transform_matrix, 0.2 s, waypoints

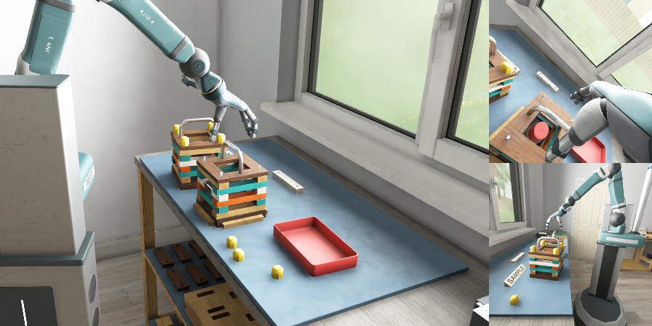R 248 -456 245, -2 -1 -100, 38 -93 0, 96, tips 15 -12 123, 24 106 124, 6 104 126. Base. Camera -1079 -396 714, 92 -7 -38, -6 -100 3
matrix: 0.925 0.379 -0.019 0.248 0.379 -0.926 -0.006 -0.456 -0.020 -0.002 -1.000 0.245; gripper: 0.096; thumb: 0.015 -0.012 0.123; index: 0.024 0.106 0.124; middle: 0.006 0.104 0.126
base: 0.000 0.000 0.000

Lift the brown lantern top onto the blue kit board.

matrix: 0.925 0.380 -0.017 0.248 0.380 -0.925 -0.005 -0.456 -0.018 -0.002 -1.000 0.241; thumb: 0.015 -0.010 0.124; index: 0.024 0.104 0.125; middle: 0.007 0.105 0.126
